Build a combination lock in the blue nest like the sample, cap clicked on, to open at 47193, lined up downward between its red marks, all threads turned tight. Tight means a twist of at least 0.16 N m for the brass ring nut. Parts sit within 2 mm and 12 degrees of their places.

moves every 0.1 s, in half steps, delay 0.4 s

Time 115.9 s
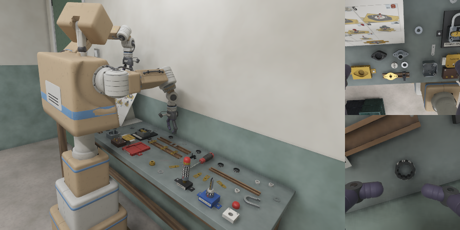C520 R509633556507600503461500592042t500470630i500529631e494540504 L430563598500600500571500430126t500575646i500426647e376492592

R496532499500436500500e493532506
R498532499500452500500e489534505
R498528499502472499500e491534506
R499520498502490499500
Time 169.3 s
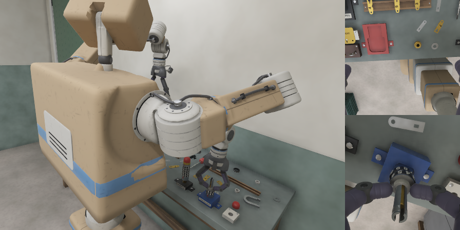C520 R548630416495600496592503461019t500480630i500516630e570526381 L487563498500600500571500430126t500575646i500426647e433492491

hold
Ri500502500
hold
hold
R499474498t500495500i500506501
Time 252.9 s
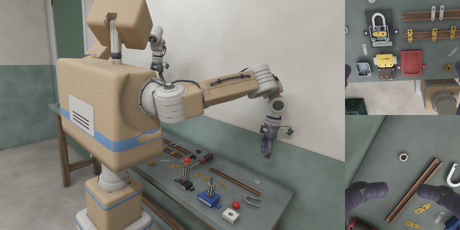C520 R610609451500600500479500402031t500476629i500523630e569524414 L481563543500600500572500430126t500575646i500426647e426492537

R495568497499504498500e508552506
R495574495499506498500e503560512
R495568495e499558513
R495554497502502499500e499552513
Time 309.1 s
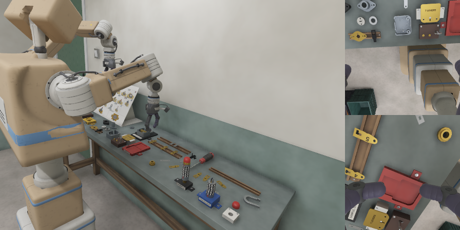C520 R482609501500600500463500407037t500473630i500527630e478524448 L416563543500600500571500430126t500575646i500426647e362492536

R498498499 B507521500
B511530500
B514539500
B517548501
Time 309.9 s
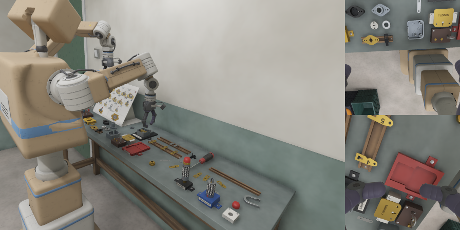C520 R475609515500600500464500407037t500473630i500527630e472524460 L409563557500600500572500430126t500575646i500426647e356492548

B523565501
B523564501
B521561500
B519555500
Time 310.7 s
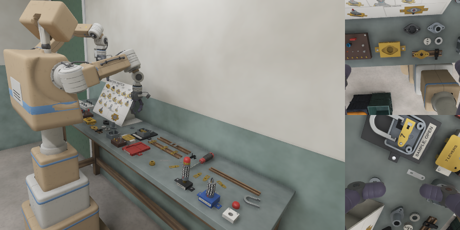C520 R450609565500600499464499407037t500473630i500527630e448524510 L384563607500600499572500430126t500575646i500426647e332492597

B505515500
hold
hold
hold
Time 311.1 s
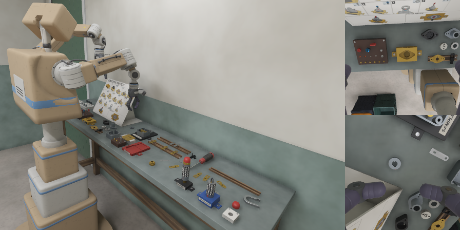C520 R443609581500600500464500407037t500473630i500527630e440524526 L376563622500600500572500430126t500575646i500426647e323492614

hold
hold
hold
hold
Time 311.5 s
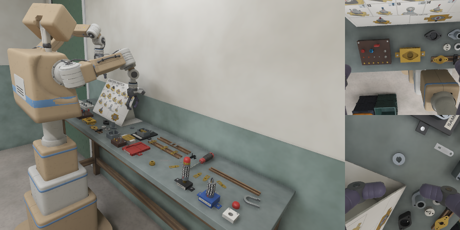C520 R442609583500600500464500407037t500473630i500527630e439524530 L375562624500600500572500430126t500575646i500426647e321492618

hold
R499514496
R498536499
R496556501
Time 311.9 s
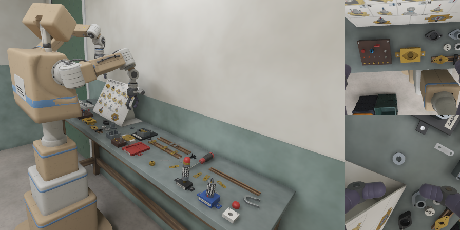C520 R441609583500600500464500407037t500473630i500527630e438524530 L375563625500600500572500430126t500575646i500426647e321492618

R495570503
R495574503
R496568501
R496556499
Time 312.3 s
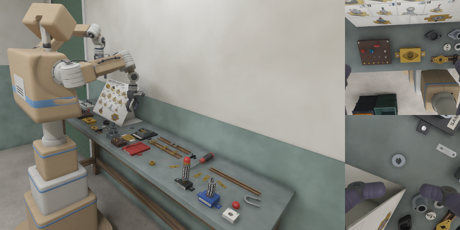C520 R441614583500600500464500407037t500473630i500527630e438526531 L375563624500600500572500430126t500575646i500426647e321492618

R498536499502500499500
R498518499
hold
hold
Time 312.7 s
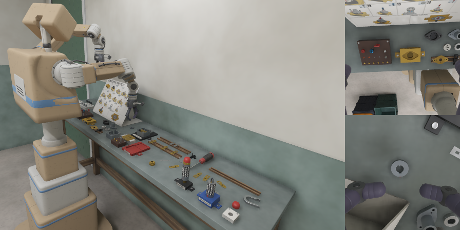C520 R441630584500600499464499407037t500473630i500527630e436537534 L375563624500600500572500430126t500575646i500426647e321492618

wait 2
R499516496
R499534498
R499538498
R499534498
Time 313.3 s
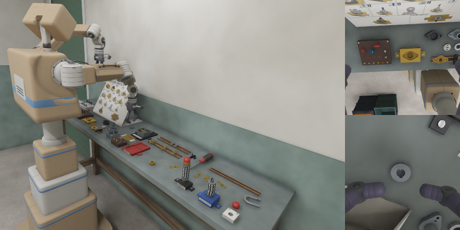C520 R440634585500600500464500407037t500473630i500527630e435541535 L375563624500600500572500430126t500575646i500426647e321492618

R499524496
R498514494
R498506494
hold
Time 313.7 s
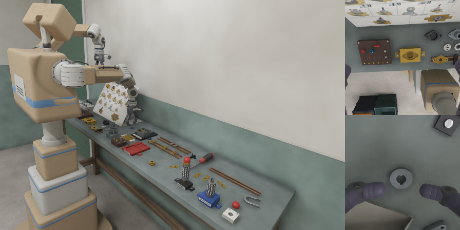C520 R440640585500600500464500407037t500473630i500527630e433545536 L375563624500600500572500430126t500575646i500426647e321492618

R499496496
hold
Rt500507500i500494500
Ri500489500
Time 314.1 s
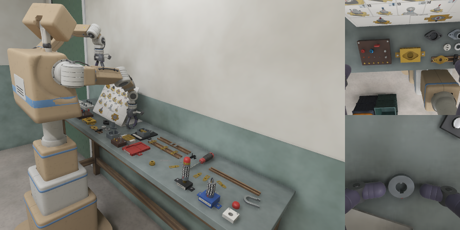C520 R441644585500600500464500407037t500473630i500527630e431549536 L375563624500600500572500430126t500575646i500426647e321492618

Ri500493500
Ri500495500
Rt500498500i500498499
Rt500500498i500495497
hold
Rt500503499i500495498
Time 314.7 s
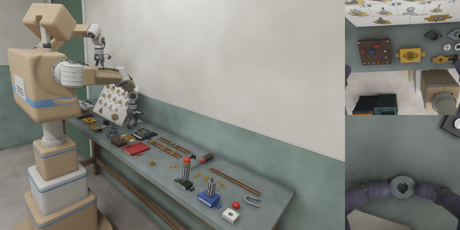C520 R441644585500600500464500407025t500478630i500521631e431549536 L375563624500600500572500430126t500575646i500426647e321492618

Rt500504499i500494498
Rt500505499
Ri500492497
Rt500506498i500491497
Ri500490496
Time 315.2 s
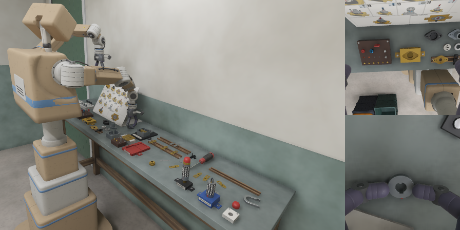C520 R441644585500600500464500407024t500477629i500519630e431549536 L375563624500600500572500430126t500575646i500426647e321492618

Rt500507497i500489495
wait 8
R498474494
R498450494
R499426496
R498408494
R498400492
R501400489500498500500
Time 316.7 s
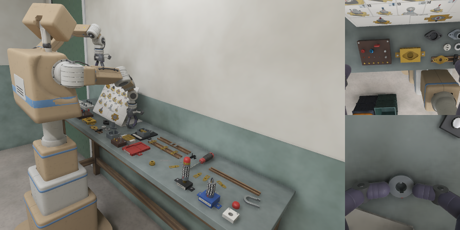C520 R440642585500600500464500407024t500478630i500519630e432547536 L375563625500600500572500430126t500575646i500426647e321492618

R511404472500492500500
R524412448498482501500
R543442418498470501500
R557468394498462501500
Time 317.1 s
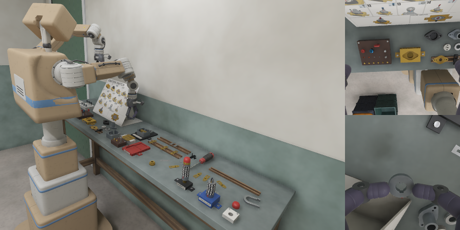C520 R440624585500600501464501407024t500478630i500519630e436534533 L375563624500600500572500430126t500575646i500426647e321492618

R562490382499458502500
R564498382499456502500
R563500380498454501500e551484396
R563498380498454501500e540486394
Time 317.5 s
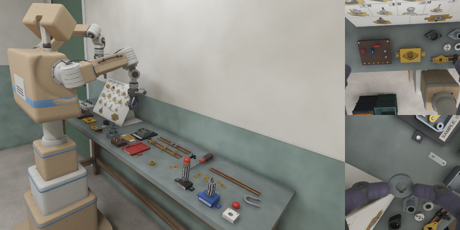C520 R446607576501600501476501403024t500478630i500519630e446521523 L375563625500600500572500430126t500575646i500426647e321492618

R562498382500456500500e530490395
R563500380500456500500e522498397
R562498380498456499500
R559498387498456499500
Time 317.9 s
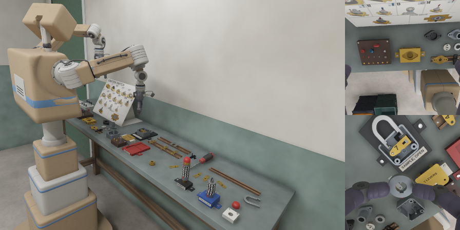C520 R459606551500600501508501400024t500478630i500519630e460517500 L375563624500600500572500430126t500575646i500426647e321492618

R554498399498460499500
R545498414500466500500
R533498436500474500500
R520496458498482499500
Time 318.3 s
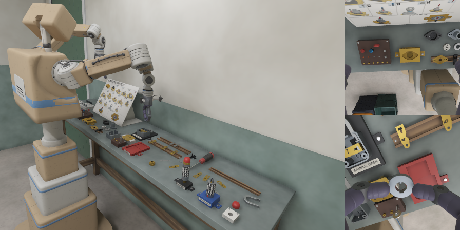C520 R473606526500600501539501408024t500478630i500519630e465516476 L375562624500600500572500430126t500575646i500426647e321492618

R509496481
hold
R496496499
R496496499
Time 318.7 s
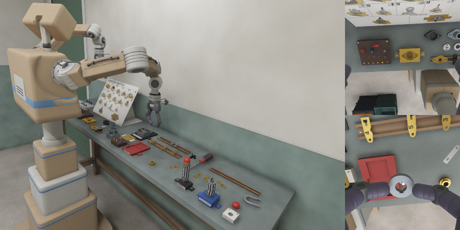C520 R483607507499600501561502421024t500478630i500519630e465518459 L375562624500600500572500430126t500575646i500426647e321492618

hold
hold
R497496503
R495496505
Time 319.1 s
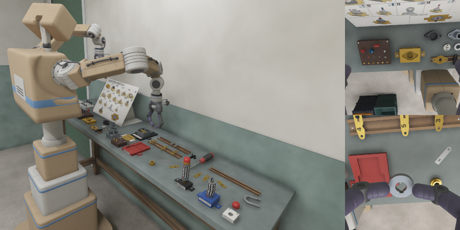C520 R485607505500600500564500423024t500478630i500519630e465519458 L375563624500600500572500430126t500575646i500426647e321492618

hold
hold
R496496499
hold
hold
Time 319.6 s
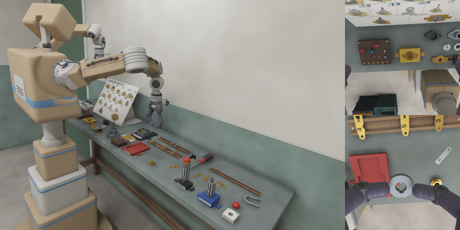C520 R485607505500600500564500423024t500478630i500519630e465518458 L375562624500600500572500430126t500575646i500426647e321492618

B499496500
B498489500
B497481500
B495473500
B494466500
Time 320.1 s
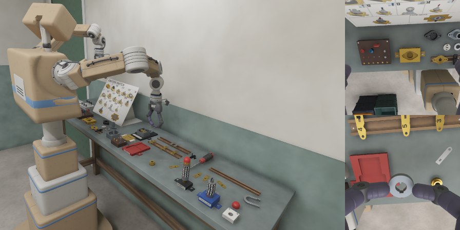C520 R485607505500600500564500423024t500478630i500519630e465518458 L375563624500600500572500430126t500575646i500426647e321492618

B492460500
B491455500
B491450500
B490445500
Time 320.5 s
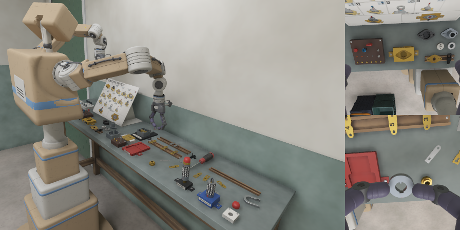C520 R490606498500600500564500423024t500478630i500519630e469518452 L380563617500600500572500430126t500575646i500426647e325492612

B490442500
B489439501
B488437501
B488438500
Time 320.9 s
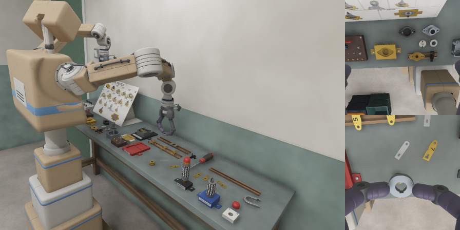C520 R502606481500600500564500423024t500478630i500519630e480518436 L392562600500600500572500430126t500575646i500426647e337492596

B489439500
B489440500
B489442500
B490447500
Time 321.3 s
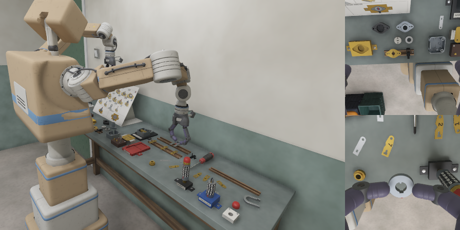C520 R517607460500600500564500423024t500478630i500519630e496518416 L408563578500600500572500431126t500575646i500426647e352492575

B491451500
B492454500
B493461500
B494468500
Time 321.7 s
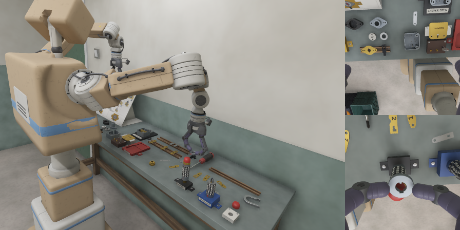C520 R532607439500600500564500423024t500478630i500519630e511518395 L423562557500600500572500431126t500575646i500426647e367492554

B495475500
B497482500
B498490500
hold
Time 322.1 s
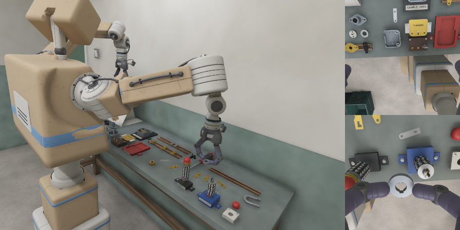C520 R543607424500600500564500423024t500478630i500519630e522518379 L434562542500600500572500431126t500575646i500426647e378492538

hold
hold
hold
hold
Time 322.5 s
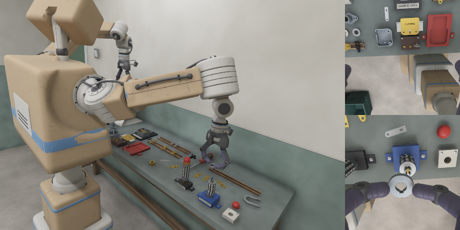C520 R547607419500600500564500423024t500478630i500519630e527518372 L437563537500600500572500431126t500575646i500426647e383492531

R503508489
R506516484
R503512489
R499502496
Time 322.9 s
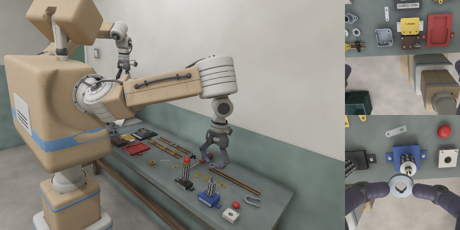C520 R547607419500600500564500423024t500478630i500519630e527518372 L437563537500600500572500430126t500575646i500426647e383492531

hold
hold
Rt500508496i500490496
hold
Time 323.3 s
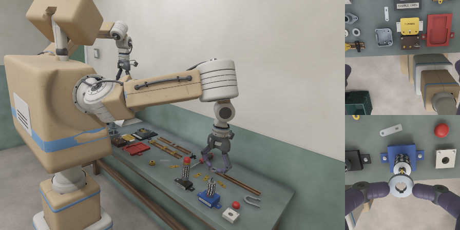C520 R548609417500600500564500423024t500478630i500519630e527520371 L437562537500600500572500431126t500575646i500426647e383492531

hold
R498514499
R497532497e509530502
R497536497e509532504
R497528497e506518507
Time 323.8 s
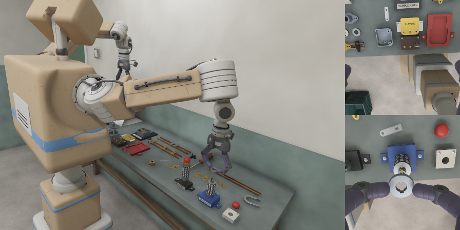C520 R548609417500600500564500423024t500478630i500519631e527520370 L437562537500600500572500431126t500575646i500426647e383492531

R496514499
R496504499
hold
R498498499
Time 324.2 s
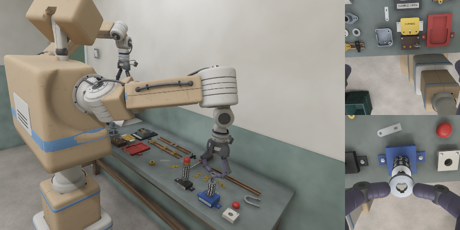C520 R548615416500600500564500423024t500478630i500519631e528524370 L437563537500600500572500431126t500575646i500426647e383492531

R498498501
hold
R496498501
R494498500
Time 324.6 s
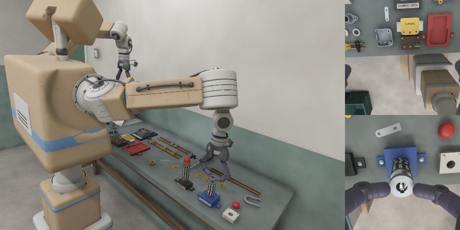C520 R548618416500600500564500423024t500478630i500519631e529525371 L437563537500600500572500431126t500575646i500426647e383492531

Ri500488494
R495498497
R497498497
R499498498
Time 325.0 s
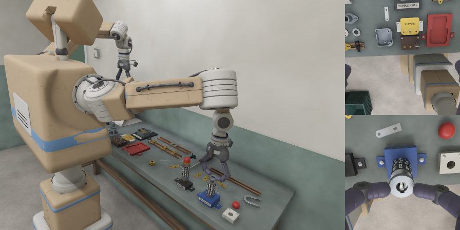C520 R548618416500600500564500423024t500478630i500519631e529525371 L437563537500600500572500431126t500575646i500426647e383492531

R500498500
R499498502
R496500501
hold
